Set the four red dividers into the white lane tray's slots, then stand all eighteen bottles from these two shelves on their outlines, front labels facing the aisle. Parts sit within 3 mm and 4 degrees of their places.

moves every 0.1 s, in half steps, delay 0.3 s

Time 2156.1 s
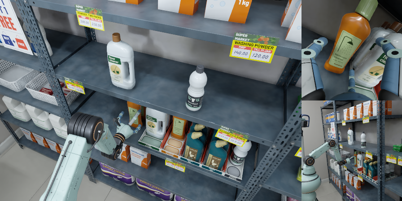C543 R472730467539500592592502461129t500427647i562536647m437536647e438650378

R508500521
hold
hold
hold
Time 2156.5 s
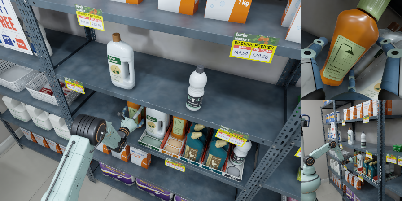C543 R476730477539500592592502461129t500427647i562536647m437536647e439654380

Rt500508500i492495500m508495500
Rt500517502i485491502m514492502
Rt500517501i485492501m514492501
Rt500514500i487493500m513493500
Rt500515500i489493499m510494499
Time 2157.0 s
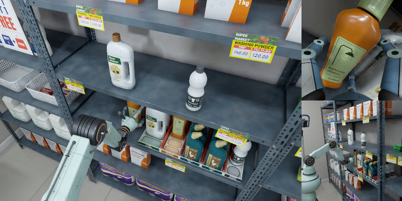C543 R476730477539500592592502461128t500427647i562536647m437536647e440654380

Rt500518500i487490499m511492499
Rt500523498i486486498m512489498
Rt500527497i485483498m513486498
Rt500530496i485480497m514482497
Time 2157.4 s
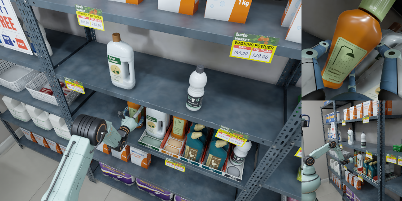C543 R476730477539500592592502461098t500441648i547530647m452530647e439654380

Rt500533495i487478497m514479497
hold
hold
R498498500
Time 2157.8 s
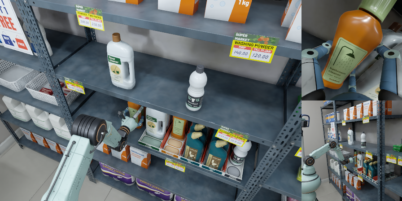C543 R476730477539500592592502461092t500443648i544529647m455529647e440654380

R498496500
R498492500
R498486500500500498500
R498480498
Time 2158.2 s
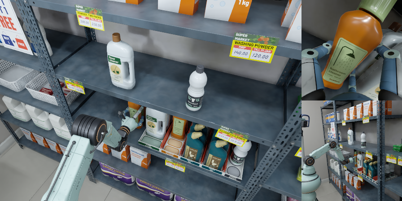C543 R476730477539500592592502461092t500444647i544529647m455529647e440654380

R498480498502500498500
R500486498
R500492500
hold
